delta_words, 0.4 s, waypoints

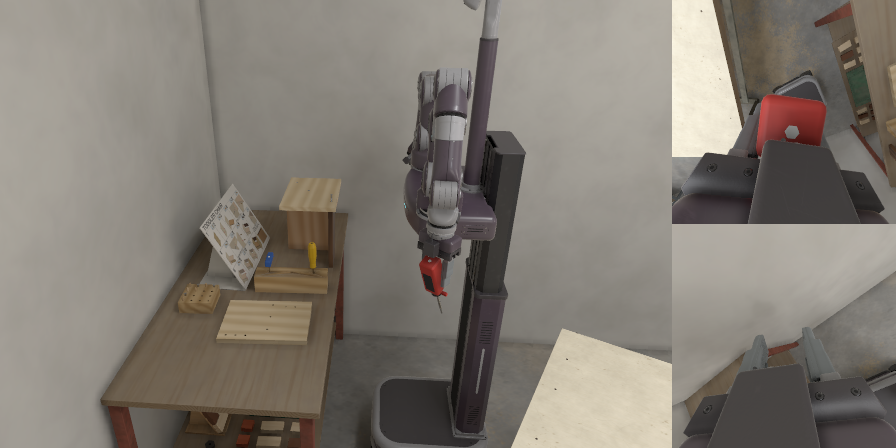R 359 832 2223, 2 79 61, 82 33 -47, 46. L 250 720 1124, -1 100 0, -72 0 70, 46. Base. Camera 1908, 0 45 89, 100 0 0

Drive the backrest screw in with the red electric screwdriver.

R left 106 down 78 away 6 tipaway 15 ccw 23 L up 2 away 3 tipaway 0 close 10 B500500500
